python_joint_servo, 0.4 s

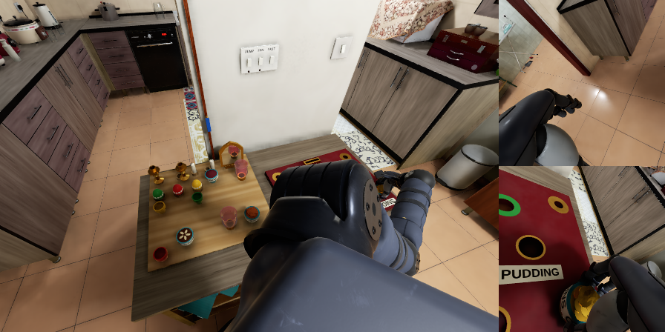R joints -36 20 100 62 48 -54 -28, -153 -757 49, 0 0 -100, 18 -98 0, 51, tips 15 13 125, 21 79 126, 4 80 126, -12 72 122, -27 74 109. L joints 60 92 -67 141 52 -69 69, 400 340 297, 0 0 -100, -98 -20 0, 96, tips 15 12 123, 21 -106 124, 4 -106 125, -13 -107 122, -28 -104 102. Torso joints 815. Base. Head -61 47. Camera 88 -70 726, 33 -60 -73, -88 -48 0
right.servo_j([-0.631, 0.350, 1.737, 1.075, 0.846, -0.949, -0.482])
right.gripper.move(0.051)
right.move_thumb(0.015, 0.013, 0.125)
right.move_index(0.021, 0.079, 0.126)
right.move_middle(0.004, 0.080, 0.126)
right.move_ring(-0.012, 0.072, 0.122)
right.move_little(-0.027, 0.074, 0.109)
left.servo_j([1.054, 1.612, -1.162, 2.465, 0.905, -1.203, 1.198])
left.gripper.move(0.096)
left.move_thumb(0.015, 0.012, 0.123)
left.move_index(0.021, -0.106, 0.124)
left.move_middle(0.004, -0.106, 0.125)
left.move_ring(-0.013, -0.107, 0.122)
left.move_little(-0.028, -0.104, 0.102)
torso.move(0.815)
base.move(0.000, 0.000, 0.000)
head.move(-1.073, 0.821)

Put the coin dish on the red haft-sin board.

right.servo_j([-0.630, 0.351, 1.737, 1.073, 0.845, -0.947, -0.482])
right.gripper.move(0.056)
right.move_thumb(0.015, 0.010, 0.124)
right.move_index(0.021, 0.082, 0.126)
right.move_middle(0.004, 0.083, 0.126)
right.move_ring(-0.012, 0.075, 0.122)
right.move_little(-0.027, 0.077, 0.109)
